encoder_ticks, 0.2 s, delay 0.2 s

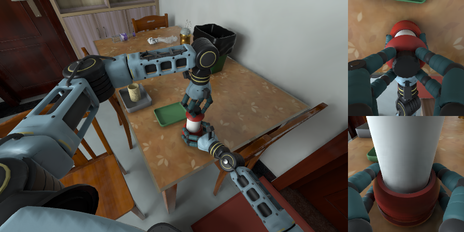R joints 27 11 -56 79 -112 14 -132, 526 139 36, 51 83 -24, 85 -52 0, 66, tips 20 -40 131, 19 42 131, -19 50 131, -19 -50 131. L joints 87 33 -83 85 87 -95 -162, 526 137 162, 0 -1 -100, 83 -56 0, 26, tips 19 21 131, 19 -22 131, -19 -21 131, -19 21 131. Torso joints 639. Base. Head 26 48. Camera 123 35 577, 60 29 -74, 44 -90 0
2354,2174,1413,2948,774,2204,550,66,20,-40,131,19,42,131,-19,50,131,-19,-50,131,3035,2419,1107,3014,3040,969,203,26,19,21,131,19,-22,131,-19,-21,131,-19,21,131,639,0,0,2048,2343,2594

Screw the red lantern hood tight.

2354,2175,1412,2945,776,2206,550,51,17,-11,126,28,-5,116,-6,-5,117,-7,6,115,3033,2418,1106,3011,3038,971,199,38,19,27,132,19,-28,131,-19,-28,131,-19,27,131,638,0,0,2048,2343,2594
